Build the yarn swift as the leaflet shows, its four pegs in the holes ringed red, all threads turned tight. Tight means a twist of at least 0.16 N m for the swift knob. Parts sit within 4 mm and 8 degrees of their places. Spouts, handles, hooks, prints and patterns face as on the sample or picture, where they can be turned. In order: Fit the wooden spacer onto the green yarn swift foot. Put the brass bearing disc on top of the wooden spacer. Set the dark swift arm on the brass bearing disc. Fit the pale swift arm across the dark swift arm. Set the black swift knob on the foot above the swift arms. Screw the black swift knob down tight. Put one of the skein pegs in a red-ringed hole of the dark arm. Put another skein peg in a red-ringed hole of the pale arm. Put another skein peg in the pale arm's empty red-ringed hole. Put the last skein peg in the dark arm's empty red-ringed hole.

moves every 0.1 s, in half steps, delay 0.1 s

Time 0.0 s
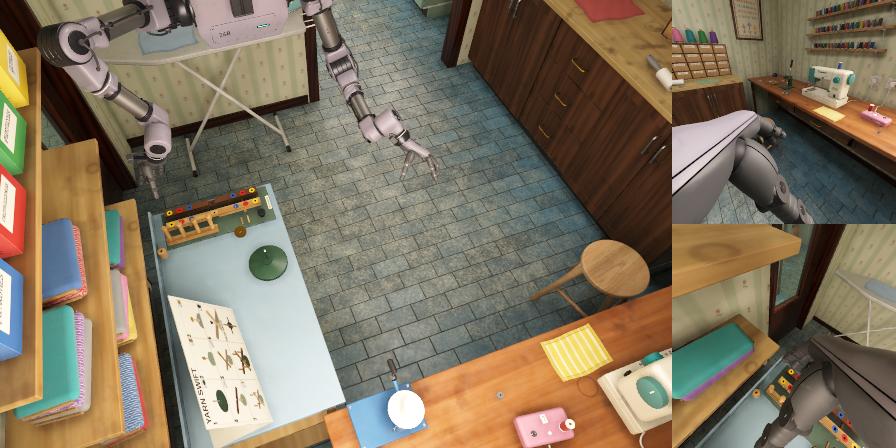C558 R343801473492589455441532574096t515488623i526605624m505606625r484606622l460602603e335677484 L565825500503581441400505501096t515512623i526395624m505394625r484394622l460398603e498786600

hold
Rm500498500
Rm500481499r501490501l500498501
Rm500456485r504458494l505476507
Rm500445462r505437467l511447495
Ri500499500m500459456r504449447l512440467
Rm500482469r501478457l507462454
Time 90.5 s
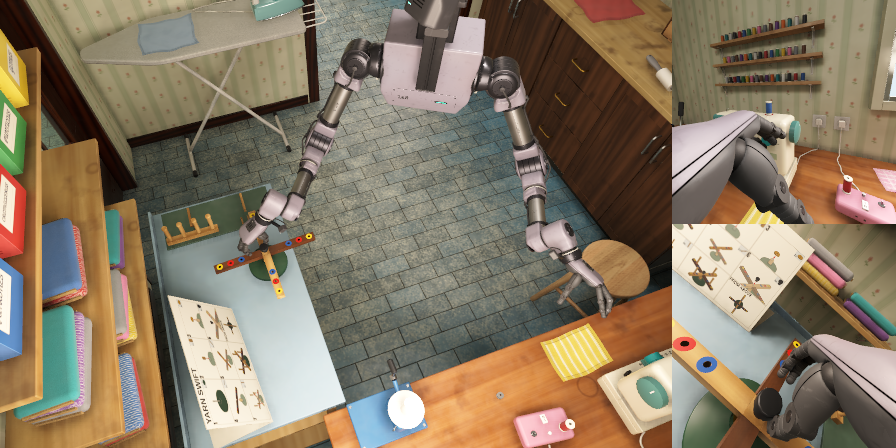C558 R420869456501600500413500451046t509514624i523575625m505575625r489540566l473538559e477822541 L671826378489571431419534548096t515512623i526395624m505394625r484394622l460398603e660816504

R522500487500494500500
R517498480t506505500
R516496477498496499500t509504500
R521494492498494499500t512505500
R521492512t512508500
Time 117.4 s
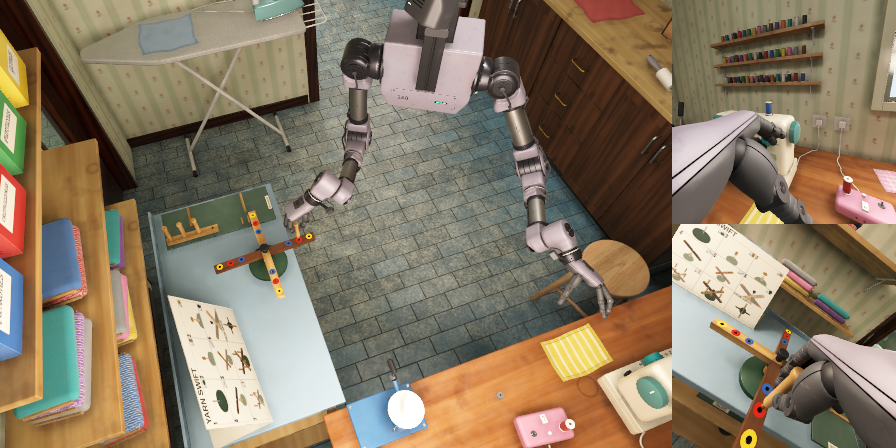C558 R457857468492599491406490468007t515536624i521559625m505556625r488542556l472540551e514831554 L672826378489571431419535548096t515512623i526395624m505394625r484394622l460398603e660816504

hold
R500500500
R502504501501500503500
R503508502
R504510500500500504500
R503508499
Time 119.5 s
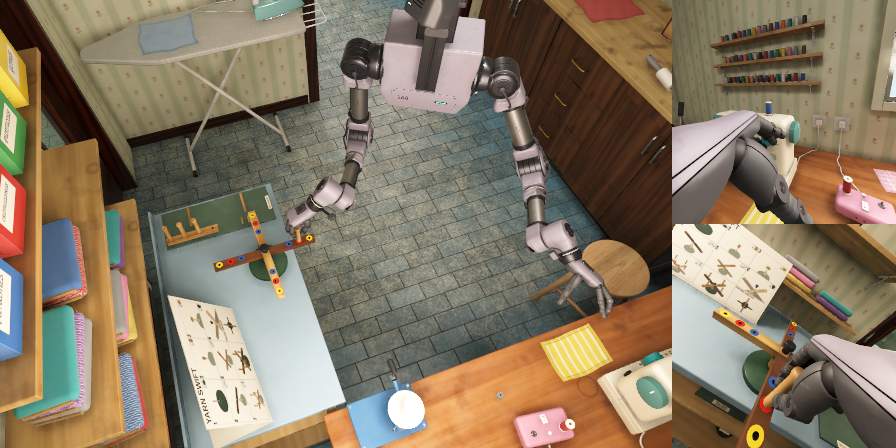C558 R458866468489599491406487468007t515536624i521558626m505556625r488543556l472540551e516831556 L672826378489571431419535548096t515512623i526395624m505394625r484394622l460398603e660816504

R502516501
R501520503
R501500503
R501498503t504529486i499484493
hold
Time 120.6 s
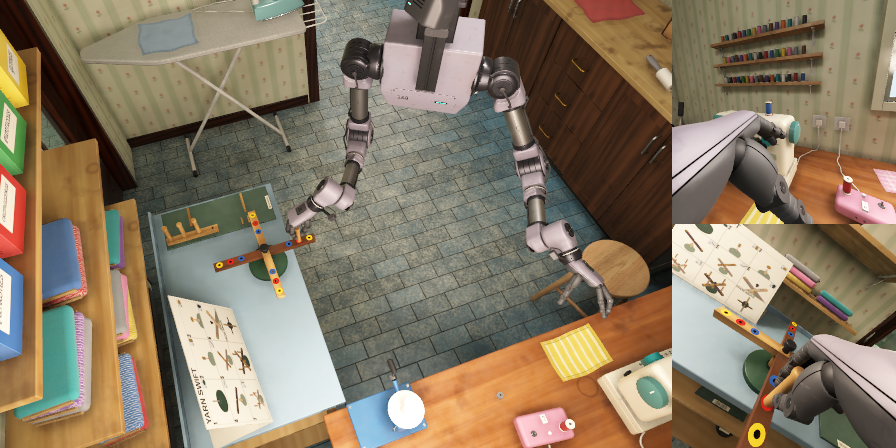C558 R458866468489599491406487468006t515536623i521559626m505556625r488543556l472540551e516831556 L672826378489571431419535548096t515512623i526395624m505394625r484394622l460398603e660816504

R500490500
hold
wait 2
Rt502515495i499491497m500493496
Rt500501500i500499500m500499500
Rt500499500i500501500m500501500
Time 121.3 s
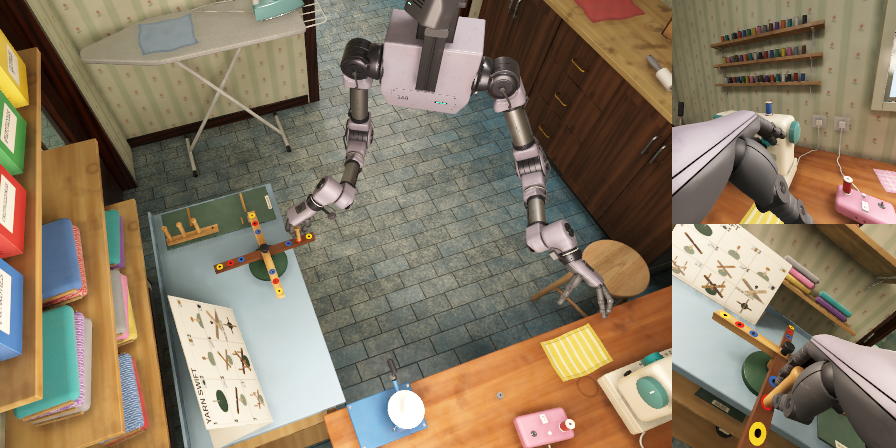C558 R458865468489599491406487468007t515536624i522559626m505556625r488543556l472540551e516831556 L672826378489571431419535548096t515512623i526395624m505394625r484394622l460398603e660816504

R500496500500502500500
R500488500500506500500t500500499i500501499m500501499
R500478500500512500500m500501500
R501464498500522500500t500496500i500504500m500505500
R501450498500530500500t500491500i501508500m500510500r500498504l500499504
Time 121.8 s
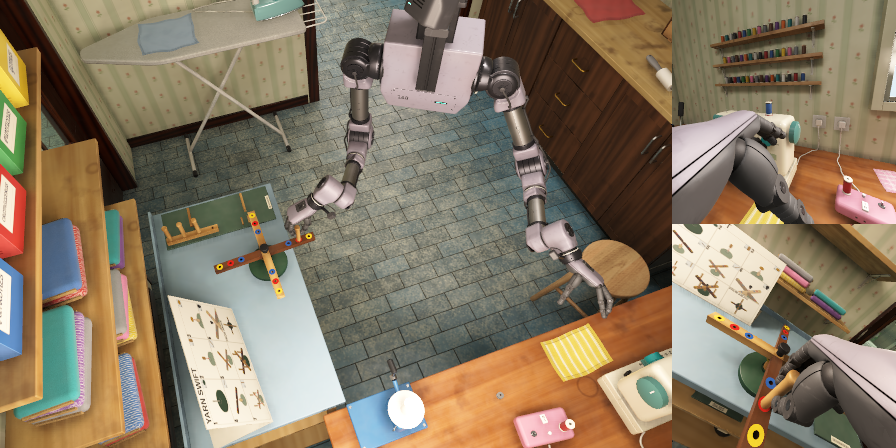C558 R458861468489599492404487475012t515533624i522562625m505558625r488543556l472540551e516831554 L672826378489571431419535548096t515512623i526395624m505394625r484394622l460398603e660816504

R500440500500534500500t500488500i501510500m500512500r500499505
R493440508502534501500t500488501i501510500m500512501r500499505l500499504
R476458537503528499500t500489501i501510500m500511500r500499505l500499504
R455478569501522498500i501508500m500509500r500499505l500499504
R441492588500516500500r500499504
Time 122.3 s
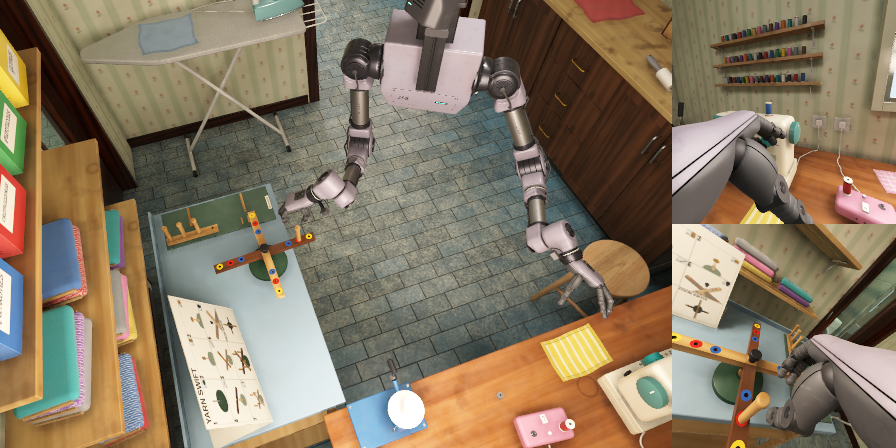C558 R454848473487599495401487503044t515517625i523576625m505575625r489541563l473538557e516830545 L672825378489571430419535548096t515512623i526395624m505394625r484394622l460398603e660816504

R440498590500512500500l500499502
R439500584500514500500
R433502581500516500500
R427502576500518500500
R421504572501522498500
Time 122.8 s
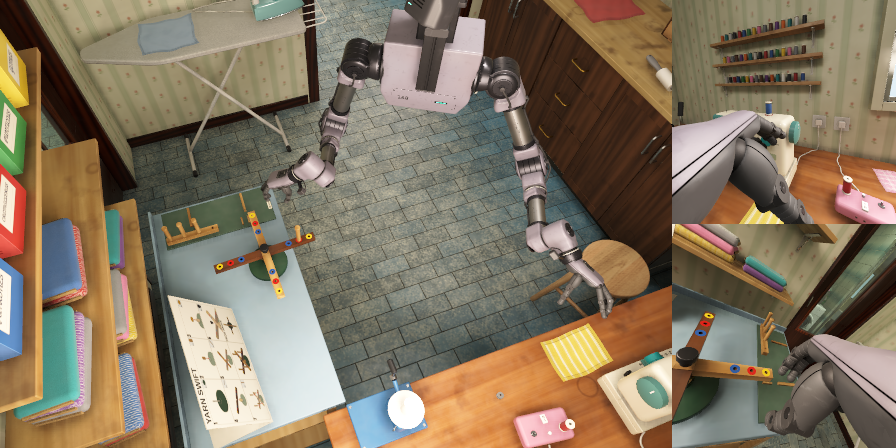C558 R437847497487599496402488517050t515515625i523580625m505579625r489540566l473537560e491827568 L672826378489571431419534548096t515512623i526395624m505394625r484394622l460398603e660816504

R417506562501526498500
R412506555500528500500
R405506551500532500500
R404506545500534500500
R407508540500532500500
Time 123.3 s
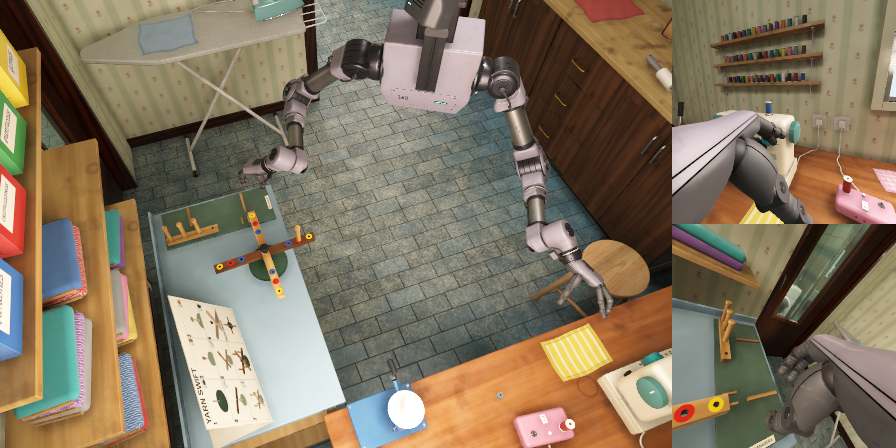C558 R412849513487599500410488543050t515515625i523580625m505579625r489540566l473537560e457805584 L672826378489571431419534548096t515512623i526395624m505394625r484394622l460398603e660816504

R417508535499530497500
R434506529499524497500
R457502518500514500500
R481502509
R495502501500502500500
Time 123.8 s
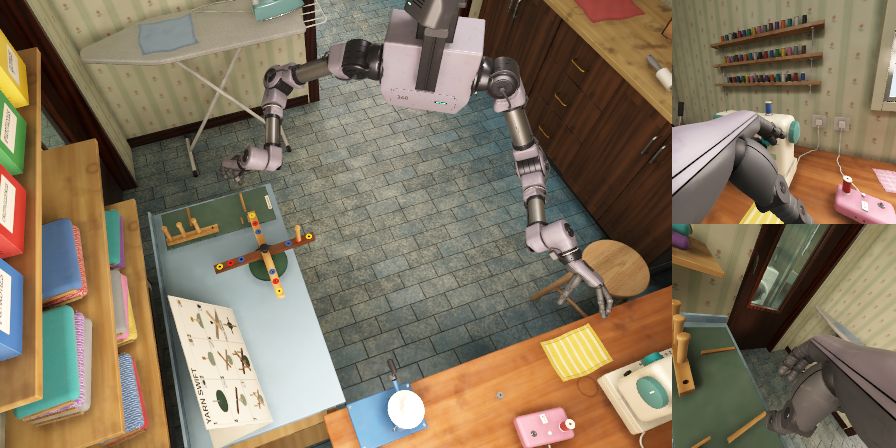C558 R395851521488599502421490561050t515515625i523580625m505579625r489540566l473537560e442788583 L672826378489571431419535548096t515512623i526395624m505394625r484394622l460398603e660816504

R500500500
hold
hold
hold
B499492506
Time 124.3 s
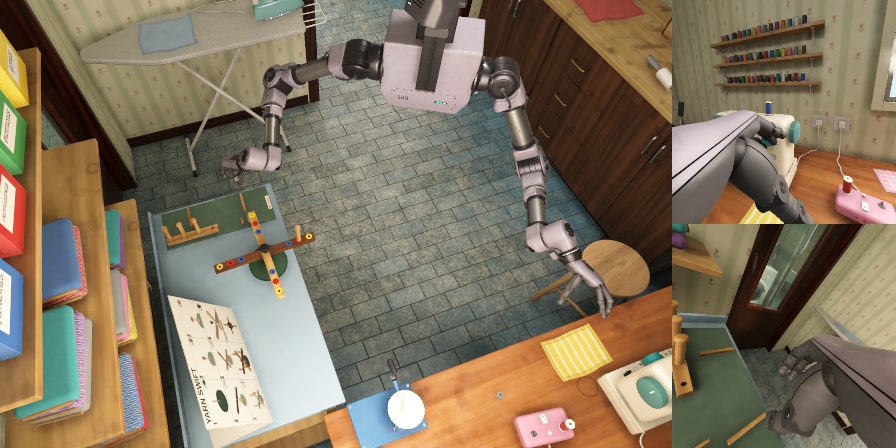C558 R394851521488599502421490561050t515515625i523580625m505579625r489540566l473537560e442788582 L672826378489571431419535548096t515512623i526395624m505394625r484394622l460398603e660816504

B497478516
B495463526
B494452533
B494445538
B494444539
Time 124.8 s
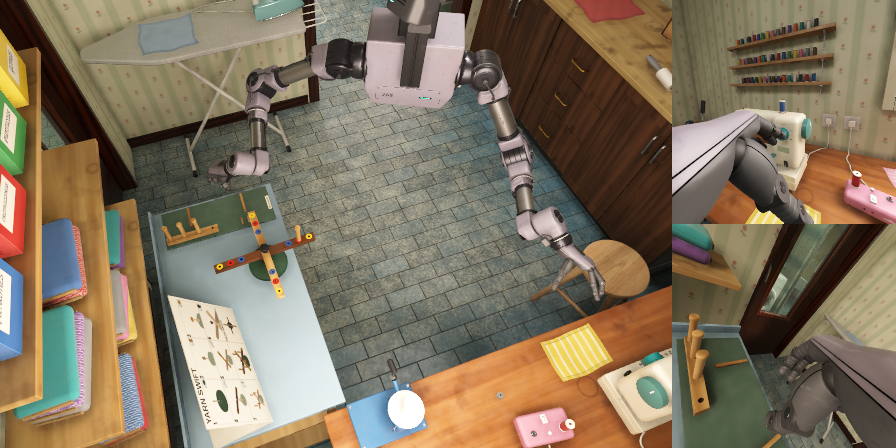C558 R381851512488599501416490554050t515515625i523580625m505579625r489540566l473537560e427788578 L670826393495571430416534541096t515512623i526395624m505394625r484394622l460398603e650816515

B494448537
R500500500 B494457531
B496469523
B498484511
hold
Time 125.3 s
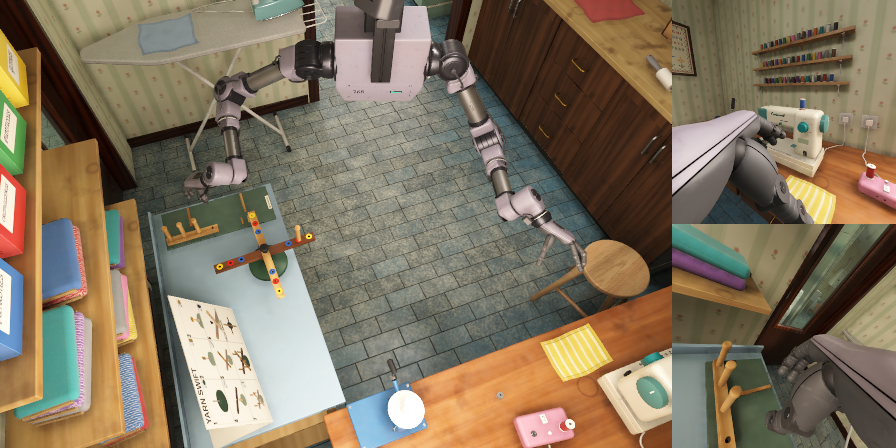C558 R364851498488599500411490544050t515515625i523580625m505579625r489540566l473537560e400788568 L664826414503571430411534531096t515512623i526395624m505394625r484394622l460398603e629816534

hold
hold
hold
hold
hold
